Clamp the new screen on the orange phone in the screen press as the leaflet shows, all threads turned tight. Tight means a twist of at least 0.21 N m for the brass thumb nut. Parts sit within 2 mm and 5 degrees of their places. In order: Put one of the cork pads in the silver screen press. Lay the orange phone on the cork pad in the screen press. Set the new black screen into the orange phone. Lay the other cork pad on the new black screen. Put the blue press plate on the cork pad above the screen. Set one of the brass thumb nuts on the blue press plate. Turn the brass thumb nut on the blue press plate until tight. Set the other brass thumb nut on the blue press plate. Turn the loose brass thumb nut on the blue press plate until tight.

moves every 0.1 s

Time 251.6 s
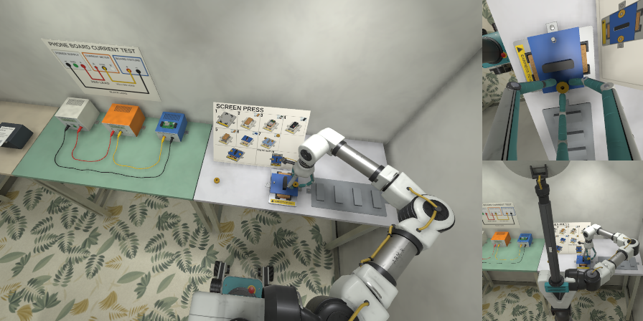C561 R560740355500600500567500574031t500478699i519511699m481511699e623658294

R499501499500425500500t500507500i493496500m507496500
R498500499500429500500t500511500i491495500m509495500
R498500499500449500500t500502500i496498499m503498499
R499500499500473500500t500504498i492494496m509496496
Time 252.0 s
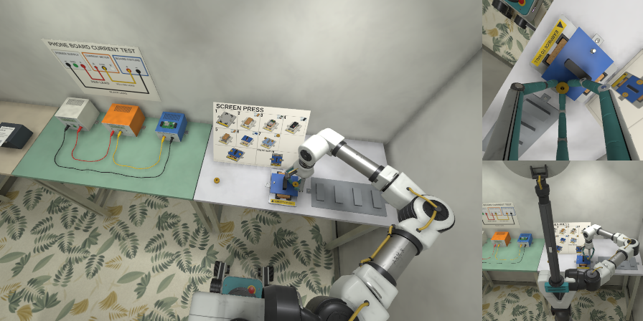C561 R560741355500600500492500600023t500482700i515510700m484509700e623658294

R499500499500490500500t500509495i487490493m515493493
Rt500510496i487489494m516493494
Rm515493495
Rm514493495
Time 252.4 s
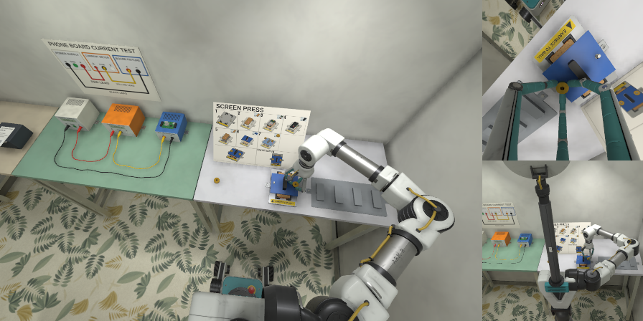C561 R560741355500600500484500599021t500482698i514509699m485508699e623658293

R499499499500513500500
R499499499500536500500
R499499499500557500500e501499498
R498499499500568500500m512491495
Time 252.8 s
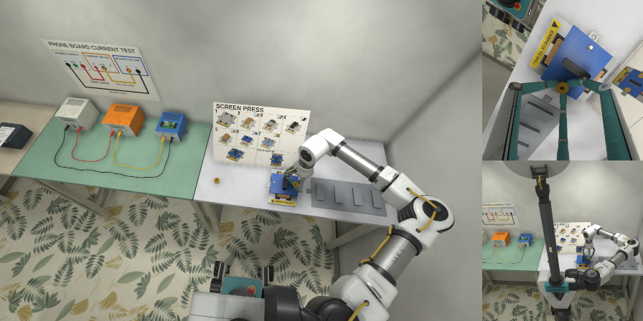C561 R560741355500600500517500599021t500482698i515508699m487510699e623658293

R498499499500571500500
R498499499500572500500
R498499499500573500500i486492495m511490495e501499499
R498499499500573500500
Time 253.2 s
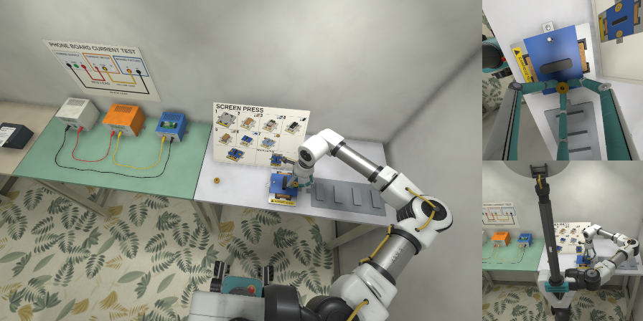C561 R560742356500600500585500552021t500482698i515508699m486509699e623659294

R498498499500573500500
R498499499500573500500
R498499499500573499500
R498499499500573499500e500499500
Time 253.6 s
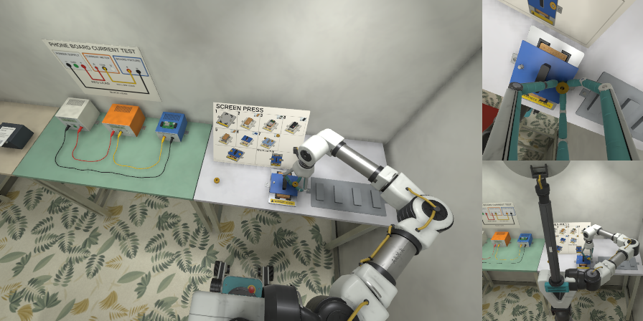C561 R560742356500600500595500469021t500482698i515508699m486509699e623659294

R498499500500572499500
R498499500500573500500m511489495
R498499500501573500500
R499499500501573500500e502500498
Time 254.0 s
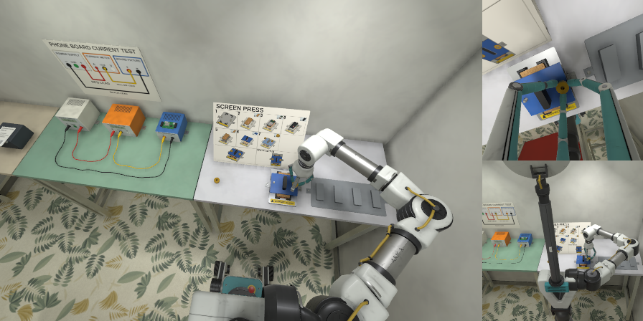C561 R560742356500600500538500408021t500482698i516508699m486509699e622659294

R499498500500560500500t500505499i492496498m505494498
R499497500500537500500t500501500i499501500m499499500
R499497500500507500500t500499500i499503500m498499500
R499497500500478500500t500499500i500504500m496498500
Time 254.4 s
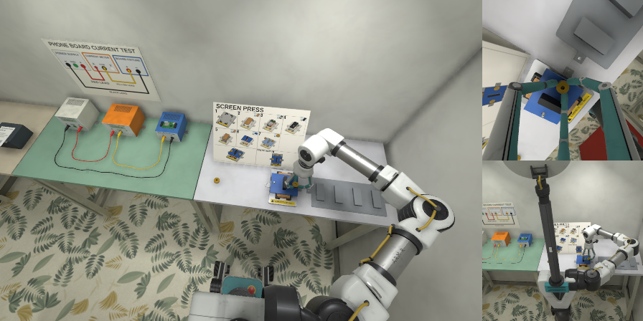C561 R560741355500600500489500401024t500481699i518507699m486512699e623657294

R499498499500458500500t500498500
R499499499500448500500
R499500499500455500500t500500499
R499500499500472500500
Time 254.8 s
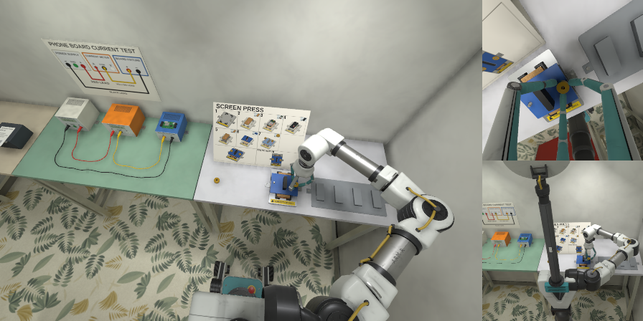C561 R560741355500600500540500408027t500480698i518510699m484510699e623658294

Rt500501500i500499499
hold
hold
hold
Rt500503501i496499501m502498501
